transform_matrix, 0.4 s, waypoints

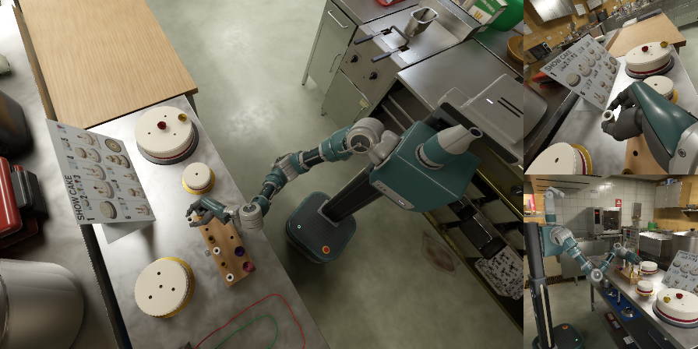R 590 -438 997, 79 -31 -53, -36 -93 1, 8, tips 15 30 124, 15 63 125, 7 44 65, -10 41 59, -21 41 53. Base. Camera 619 -181 1822, -35 -21 -91, -65 75 8
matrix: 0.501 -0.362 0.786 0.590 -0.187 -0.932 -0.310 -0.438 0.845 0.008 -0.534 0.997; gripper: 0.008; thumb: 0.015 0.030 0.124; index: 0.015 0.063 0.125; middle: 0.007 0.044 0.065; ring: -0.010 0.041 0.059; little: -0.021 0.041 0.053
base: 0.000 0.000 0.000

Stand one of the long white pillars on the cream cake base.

matrix: 0.502 -0.357 0.788 0.575 -0.188 -0.934 -0.303 -0.525 0.844 0.004 -0.536 1.009; gripper: 0.000; thumb: 0.015 0.037 0.123; index: 0.016 0.057 0.124; middle: 0.007 0.045 0.065; ring: -0.010 0.040 0.059
